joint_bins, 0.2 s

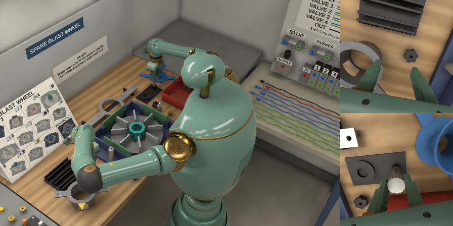R joints 61 57 -49 85 110 -119 -120, 511 -417 65, 1 1 -100, 1 -100 -1, 28. L joints 112 61 -117 115 116 -88 72, 431 297 91, 1 -1 -100, -12 -99 1, 54. Torso joints 334. Base. Camera -318 1110 1438, 31 -66 -69, -88 -47 5

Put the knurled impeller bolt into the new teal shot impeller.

133 130 127 130 134 122 133 0 128 128 128 128 128 128 128 124 128 128 128 128
